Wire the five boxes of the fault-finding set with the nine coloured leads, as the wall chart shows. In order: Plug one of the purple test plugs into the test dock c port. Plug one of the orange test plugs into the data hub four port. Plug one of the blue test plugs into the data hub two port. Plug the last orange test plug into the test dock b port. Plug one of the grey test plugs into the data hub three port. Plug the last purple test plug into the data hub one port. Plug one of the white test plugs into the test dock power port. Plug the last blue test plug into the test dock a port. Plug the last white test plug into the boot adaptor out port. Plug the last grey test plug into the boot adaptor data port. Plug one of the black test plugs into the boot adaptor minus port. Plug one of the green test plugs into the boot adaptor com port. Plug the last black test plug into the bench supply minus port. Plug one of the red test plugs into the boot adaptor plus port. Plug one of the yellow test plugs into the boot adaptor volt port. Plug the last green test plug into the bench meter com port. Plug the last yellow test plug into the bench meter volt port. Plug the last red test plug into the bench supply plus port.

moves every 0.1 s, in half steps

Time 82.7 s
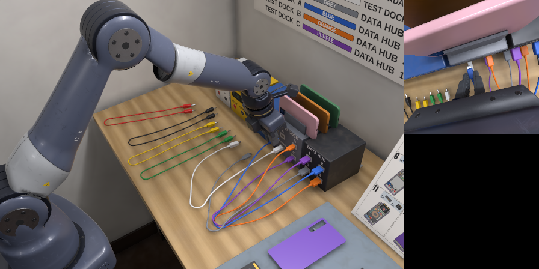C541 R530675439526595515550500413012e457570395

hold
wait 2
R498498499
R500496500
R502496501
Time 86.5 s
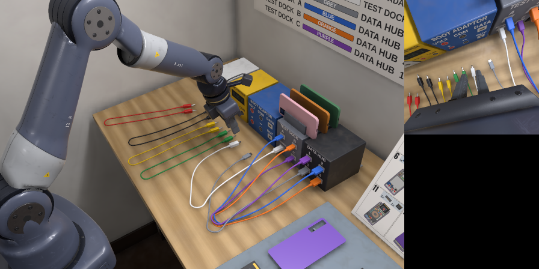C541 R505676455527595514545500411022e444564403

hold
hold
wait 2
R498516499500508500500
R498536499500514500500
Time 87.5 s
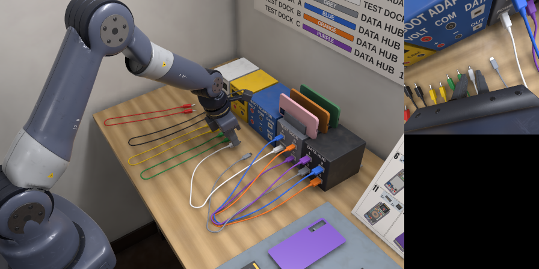C541 R505688455527596511538500408022e448570408

R498516499
R499514497
R499510497
R500506500
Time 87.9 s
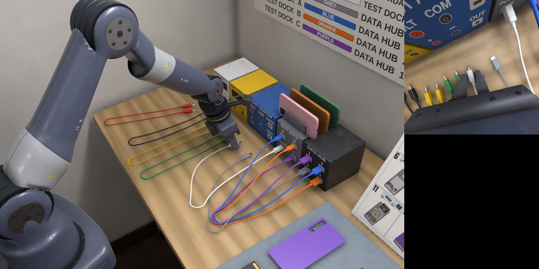C541 R505692455527596511538500408022e449572409

R500502500
R500502500500500500478
hold
hold
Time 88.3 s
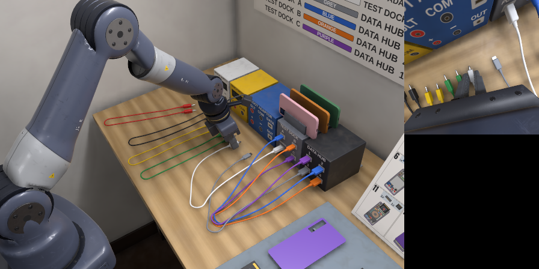C541 R504692455527596512538500408012e449572409

hold
R500498496
R500480496
R507460495
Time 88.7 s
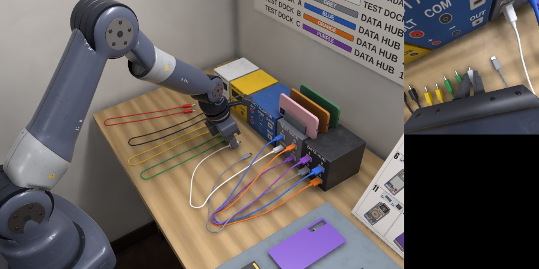C541 R505691455527596511538500408011e448571408

R536456491500494500500
R565466484501486498500
R578482481501484498500
R573496482501486498500
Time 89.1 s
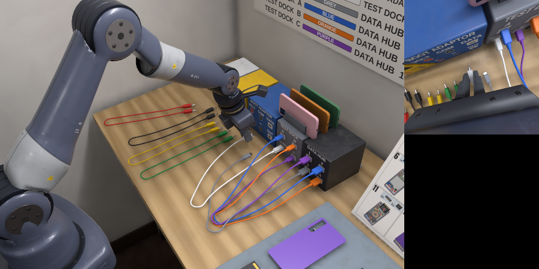C541 R514684453527595513544500410011e452571404

R552510486501490498500
R524516491501494498500
R506512497
R501502498500500500500
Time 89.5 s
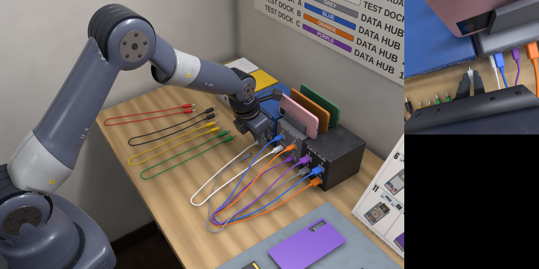C541 R524686450527595515550500413011e457575403

hold
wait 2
R500498500
R503498502
R507500504
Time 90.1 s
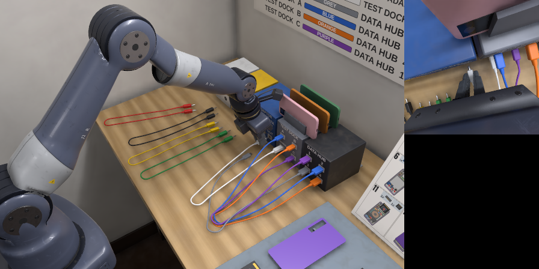C541 R524686451527595515550500413011e457575403

R508500502502500501500
R508498502
R510498503
R511498504
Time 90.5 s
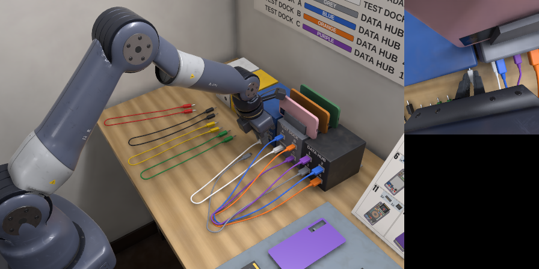C541 R526686452526595516550501413011e458577404

R511498504
R513498505
R515498506
R518498508
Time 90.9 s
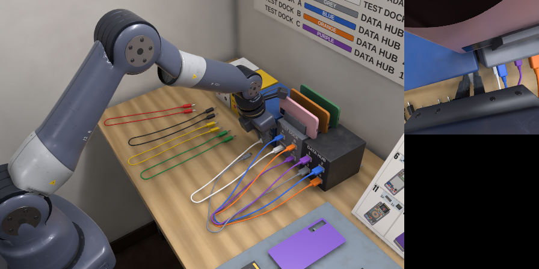C541 R527686452525596515550501413011e459578404

R520498509
R517498507
hold
hold
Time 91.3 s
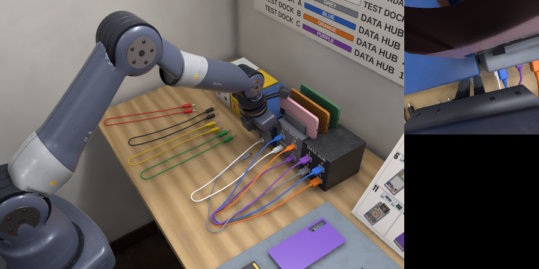C541 R527686453524596515550501413011e460579404

R507498504
R500498500502500497510
R498498499
hold
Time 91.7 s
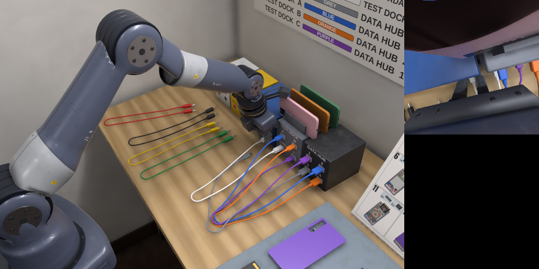C541 R528686453525596515550501413021e459578404

hold
R499494497
R499476497
R497452498
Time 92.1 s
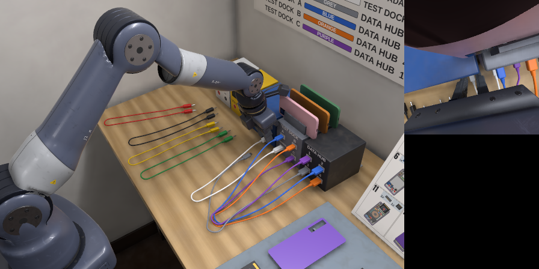C541 R528684453526595516550501413021e458577404

R493426496
R484414488
R459432467500498500500
R437464449498494499503
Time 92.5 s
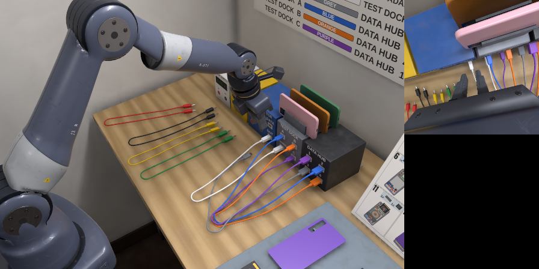C541 R521668448526595516551501414022e451567398

R439504450
R455534462499498502500
R475542479
R491536492
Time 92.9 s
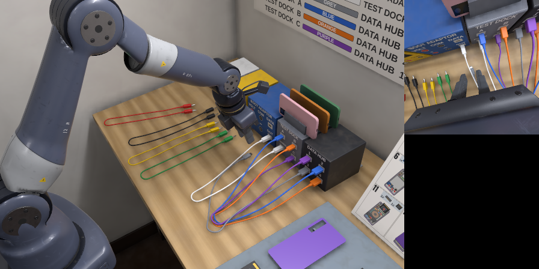C541 R513674441525595516553500415024e447562395

R498522499
hold
hold
R498498499
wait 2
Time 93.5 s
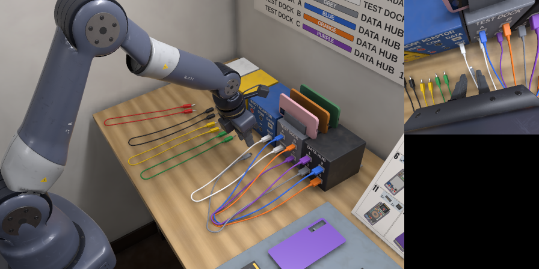C541 R513676441525596516553500415024e448563396

R501512491500498500490
R505526484500496500483
R508534479
R508534479500498500500
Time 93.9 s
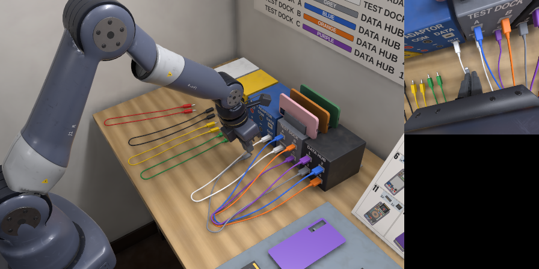C541 R514682438525596516554500416004e451565396

R504532486
R500530493
R499524497
R499520497
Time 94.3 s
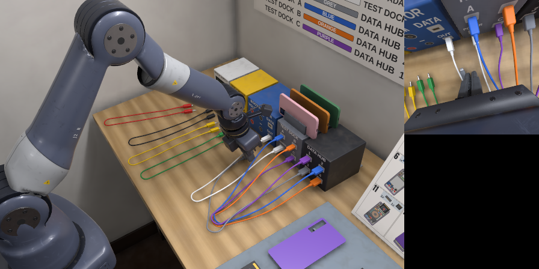C541 R515689437524596516555500416004e454568397

hold
R496502502501498498518
R487498518
R478498529500500500500
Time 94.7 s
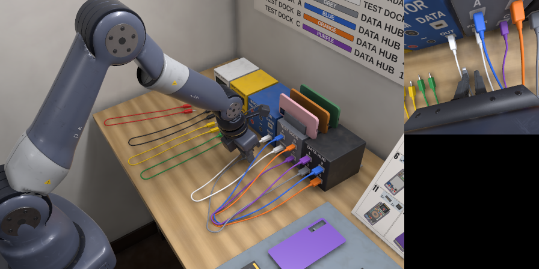C541 R514689438525595517555500417015e454569398

R482498522
hold
R498504499
R501506498
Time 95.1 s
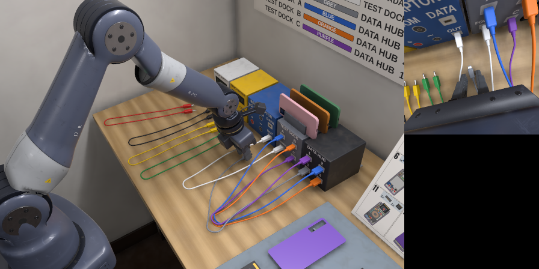C541 R512690441525595516555500416022e453569400

R500508500
R498508499
R498506499
R499504497
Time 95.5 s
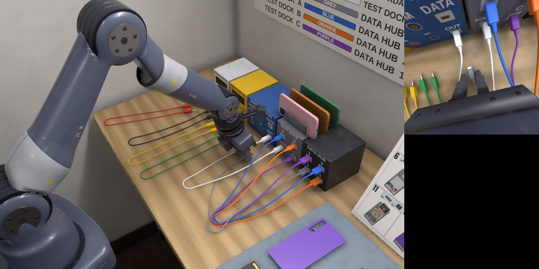C541 R512692441525596516555500416022e454570400

hold
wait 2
R498500499500500500478
hold
hold
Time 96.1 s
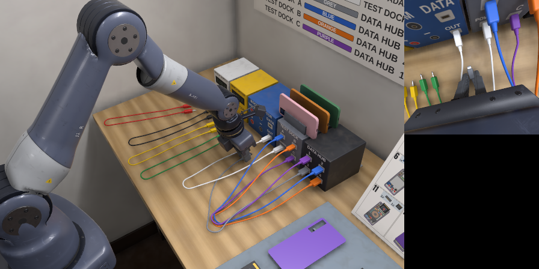C541 R512692441525595517555500416013e454570400

R501500498
hold
hold
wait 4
R503484499500502500500
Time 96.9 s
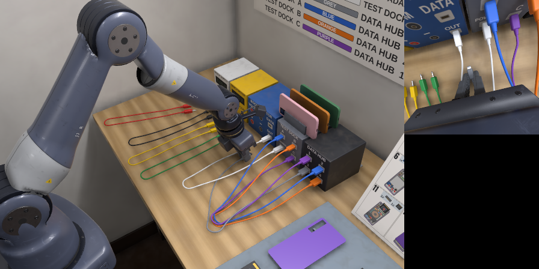C541 R512692441525596516555500416012e454570400

R505466499500504500500
R505450499500504500500
R507444500500506500500
R518444508500506500500
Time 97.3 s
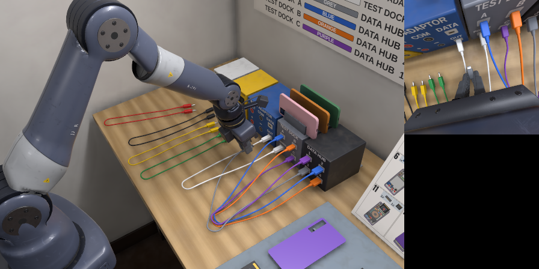C541 R513683441525596516552500415012e451566398

R528448519501504498500
R536466530
R539486537501502498500
R531498530
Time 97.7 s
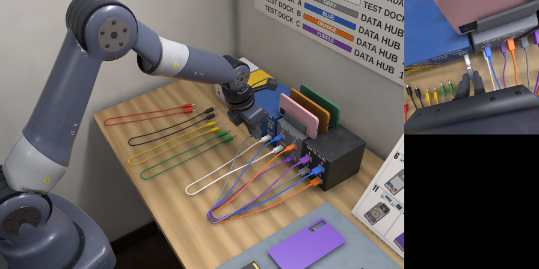C541 R519675446526595515550500414012e452568399

R521498519
R511498509
hold
R499498497
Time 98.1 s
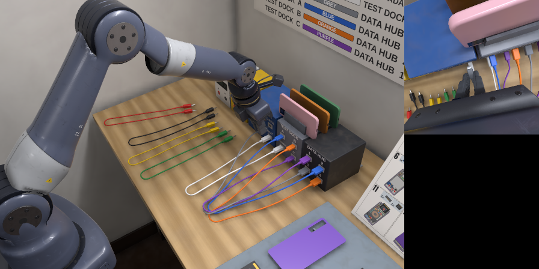C541 R524675451526595515550500413012e453570401

hold
hold
hold
R500498500
R504498500
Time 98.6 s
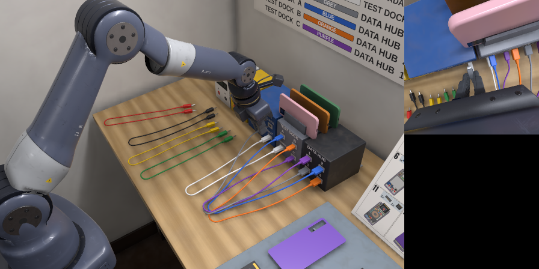C541 R524675450526595515550500413012e453570400

R506498501
R506498501
R507496504
R507496504
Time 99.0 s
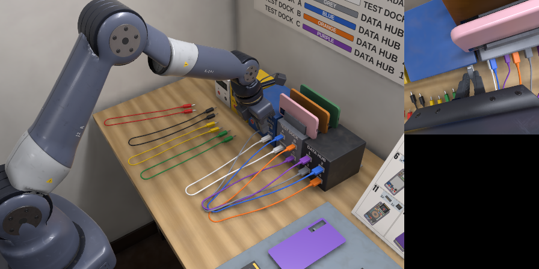C541 R525675451526595515550500413012e454571401

R507498504
R510496503
R511496504
R515496506
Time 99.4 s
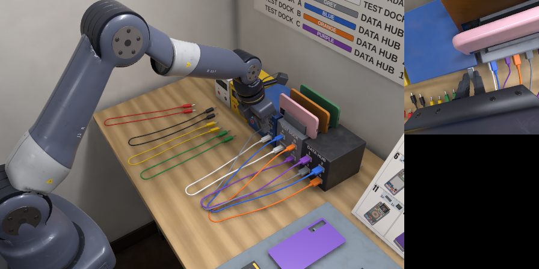C541 R526675452525596515550500413012e455572401

R516498509
R518498508
R517496507
hold
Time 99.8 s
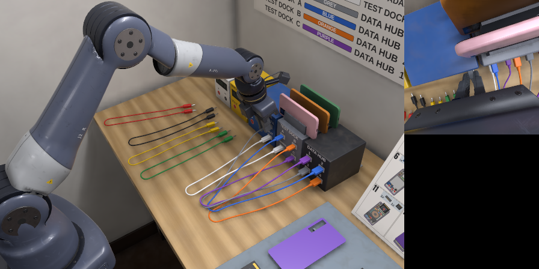C541 R527675452524596514550500413012e456573402

hold
R507498504
R500498500503500495510
hold
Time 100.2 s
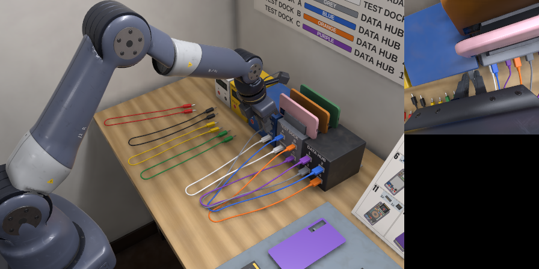C541 R527675452526596515550500413015e455573402

R498498499
hold
R497494498
R498480499
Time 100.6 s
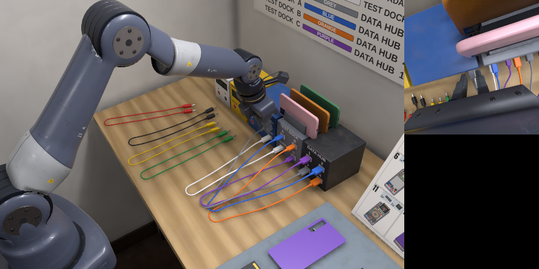C541 R527675453526595515550500413022e455572402

R494462503
R475460523
R454468543
R438480559
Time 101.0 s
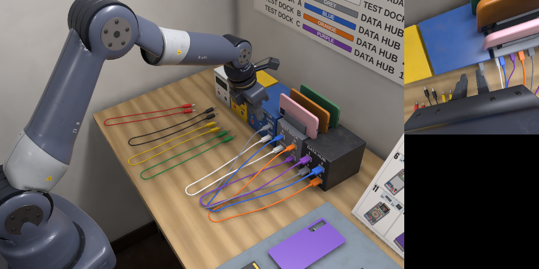C541 R520667459526595515550500413022e450569402

R433492563
R431498566
R428500567
R429498567
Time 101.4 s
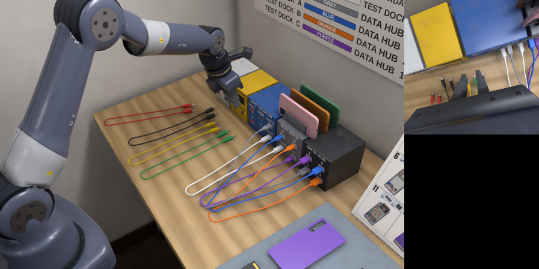C541 R505667474526595515550500413022e443568409

R431500566499500502500
R431502566
R436510562
R453528545
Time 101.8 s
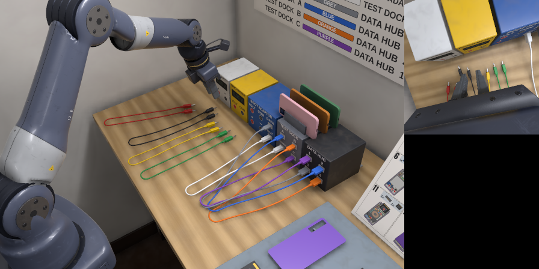C541 R491669488526596515550500413022e437570417

R473546523
R488544509
R497532501
R499516497
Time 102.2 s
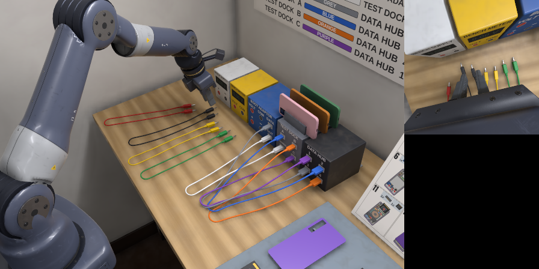C541 R488677490526596515550500413022e437574421

hold
hold
hold
hold
R498518496500502500500
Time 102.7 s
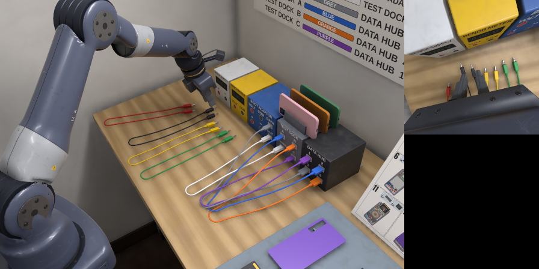C541 R488678490525596515550500413022e437574421

R494538494500504500500
R494548494
R498542496
R499532497
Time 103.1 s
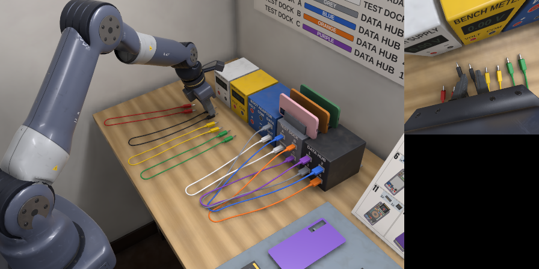C541 R488686490526596514548500412022e438578424

R499522497
R499516497
R499514497
R499510497
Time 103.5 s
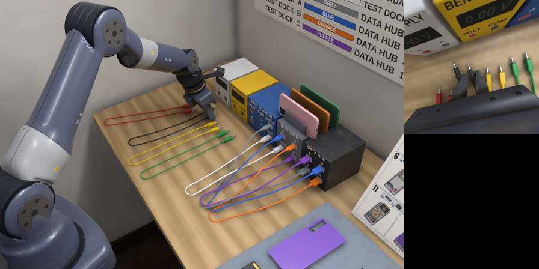C541 R488691489526596514549500413022e439581425

R499506497
hold
hold
R501502498500500500478
hold
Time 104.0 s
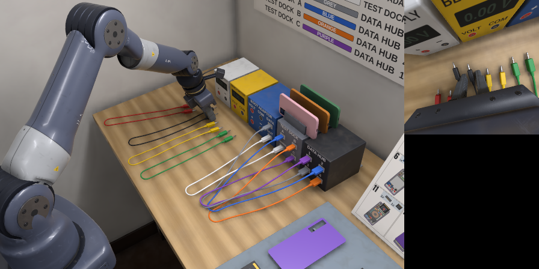C541 R488692489526596515549500413022e439581426

hold
R500502496
R500502496
hold
R500490496
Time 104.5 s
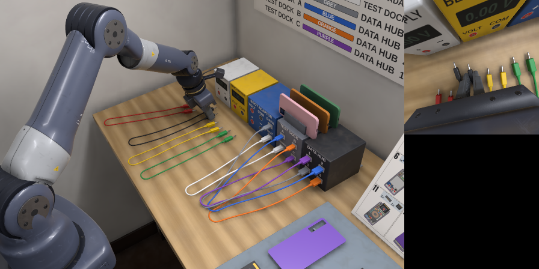C541 R487692490526595515549501413010e439581426

R500468496
R514448485
R534444462
R553458441
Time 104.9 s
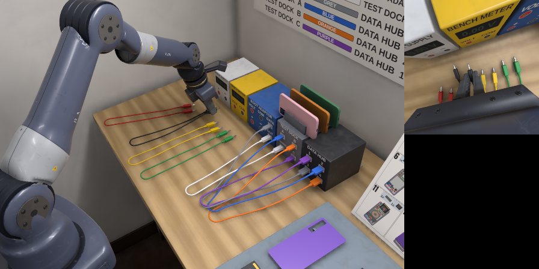C541 R491683486526595515549500413010e439576421

R566480427
R574494420501498498500
R576498417
R570502423
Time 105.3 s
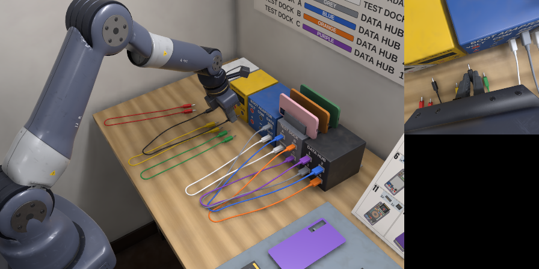C541 R505681472526595515549500413010e447572412

R564508431
R546516448
R522524474
R505524491
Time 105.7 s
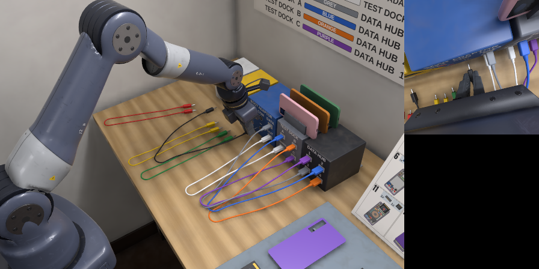C541 R517685459526595515549500413010e453574407

hold
R498500499500498500500
hold
hold
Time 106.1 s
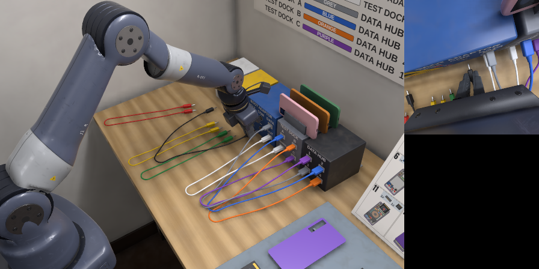C541 R517686459526595515550500413010e453575408

hold
R500498500
R503498502
R505498503503498499500
R507498504
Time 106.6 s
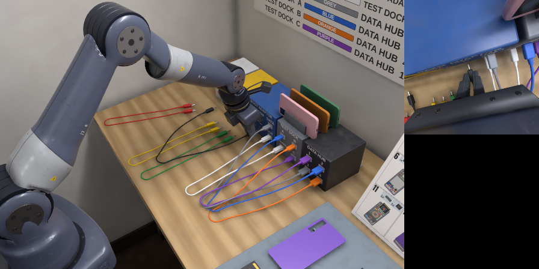C541 R518686460526595516551501414010e454576408

R508498502500500500500
R508498502
R509498505
R509498505
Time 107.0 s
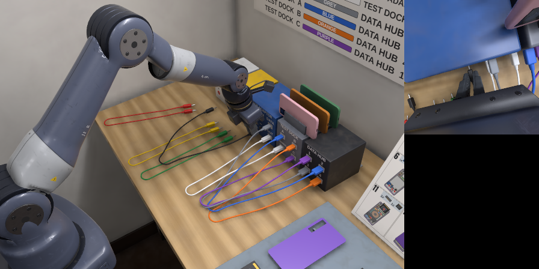C541 R519686460526595516550500414010e455577408

R510496506
R512496507
R512496507
R514496508
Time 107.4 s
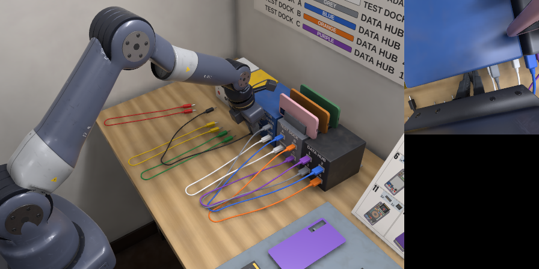C541 R521686461525596515550500414010e456578409

R516496509
R519496511
R516496509
hold
hold
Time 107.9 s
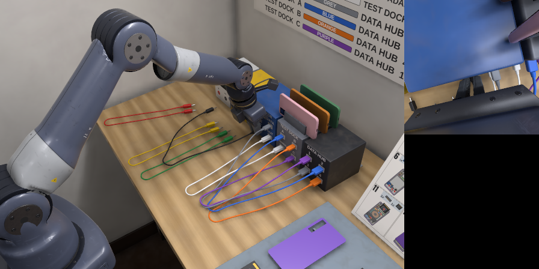C541 R522686462525596515550500414010e456580409

R507498504
R500498500503500495510
R498498499
hold
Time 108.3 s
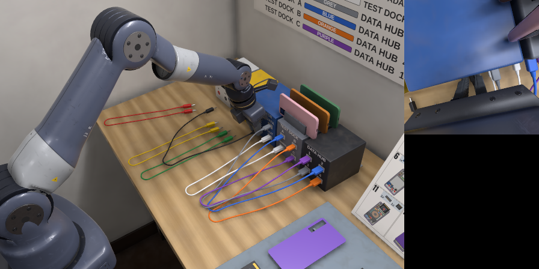C541 R522686462526595516550500414020e456579409

hold
R498494499
R498478499
R498460499
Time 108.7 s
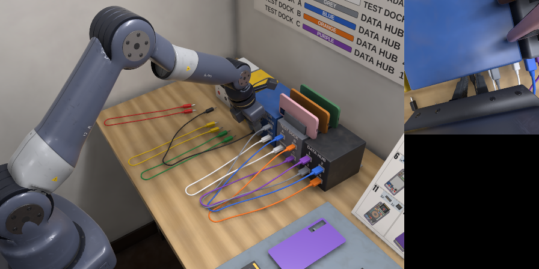C541 R522684462527595516550500414020e455578409

R497438498
R489424498
R463430497
R435448497499500502500
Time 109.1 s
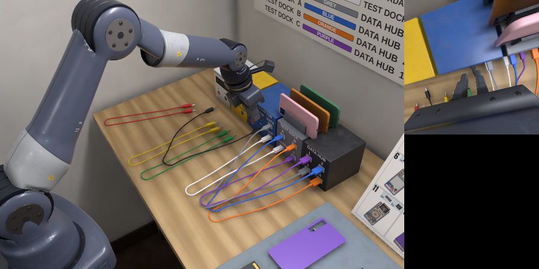C541 R518670462527595516550500414020e449569405

R420476495
R420504495499500502500
R440530495
R467546497
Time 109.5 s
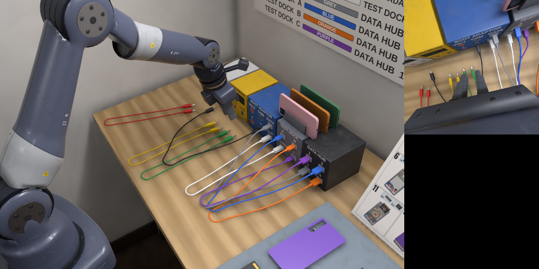C541 R502670461526595515551500414020e441563404

R485546498
R496532500
R498516499
hold
